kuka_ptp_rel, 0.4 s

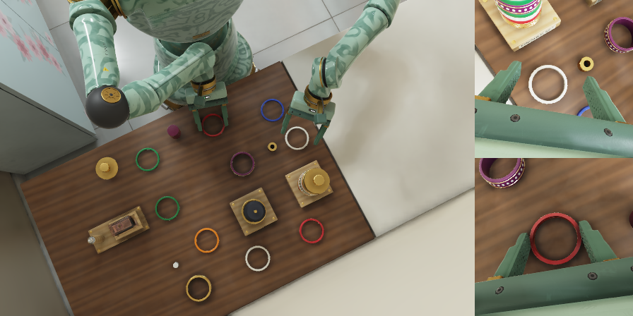R joints 126 11 -120 134 -160 107 105, 468 -71 817, 65 -11 -75, -17 -99 0, 67. L joints 102 51 -84 114 -127 70 7, 598 146 872, 46 -39 -80, -64 -77 0, 86. Torso joints 166. Base. Camera 733 -97 1924, -13 5 -99, 36 93 0

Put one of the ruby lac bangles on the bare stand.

R: PTP_REL {A1 0.00, A2 -0.07, A3 0.03, A4 -0.03, A5 0.03, A6 0.05, A7 0.00}
R: GRIP(55.0)
L: PTP_REL {A1 -0.34, A2 0.48, A3 -0.04, A4 0.38, A5 -0.14, A6 -0.32, A7 0.05}
